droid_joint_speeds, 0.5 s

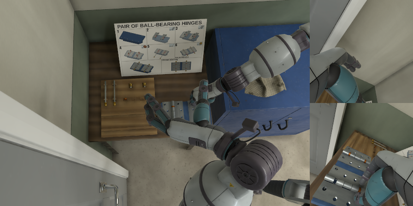R joints 47 82 -67 123 42 -34 47, 511 -343 82, 0 12 -99, 97 26 3, 11, tips 22 36 153, 23 80 155, 9 55 92. L joints 80 0 -32 121 20 -111 116, 616 -146 707, 43 -82 -37, -85 -51 14, 119, tips 21 14 152, 30 -130 154, 6 -130 154. Torso joints 551. Base. Camera 602 88 1385, 8 -27 -96, -96 -29 0

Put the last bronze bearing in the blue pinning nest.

[0.21, -0.13, -0.01, -0.13, 0.26, -0.13, -0.21, 0.88, 0.000, -0.004, 0.000, 0.000, 0.004, 0.000, 0.000, 0.000, 0.000, 0.00, 0.00, 0.00, -0.01, 0.00, 0.01, 0.00, 0.00, 0.000, 0.000, 0.000, 0.000, 0.000, 0.000, 0.000, 0.000, 0.000, -0.001, 0.000, 0.000, 0.000]
